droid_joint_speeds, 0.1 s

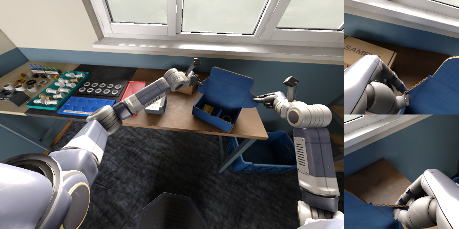R joints 61 45 -55 103 31 -66 75, 599 -302 177, 56 52 -65, 68 -73 0, 0, tips 15 38 125, 16 53 126, 6 43 74, -10 40 66, -22 40 60. L joints 16 66 -66 72 34 -48 92, 686 -44 169, 26 -72 -64, -94 -33 -1, 0, tips 15 -38 124, 16 -52 125, 6 -44 71, -10 -40 63, -21 -39 57. Torso joints 502. Base. Head 10 50. Camera 110 12 579, 63 11 -77, 17 -99 0

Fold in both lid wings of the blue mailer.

[0.00, 0.00, 0.00, 0.00, 0.00, 0.00, 0.00, 1.00, 0.004, 0.031, -0.015, 0.003, -0.031, -0.016, 0.000, 0.000, 0.000, 0.000, 0.000, 0.000, 0.000, 0.000, 0.000, 0.00, 0.00, 0.00, 0.00, 0.00, 0.00, 0.00, 1.00, 0.000, 0.000, 0.000, 0.000, 0.000, 0.000, 0.000, 0.000, 0.000, 0.000, 0.000, 0.000, 0.006, -0.005, -0.015, 0.000, 0.000, 0.000, 0.00, 0.00, 0.00]
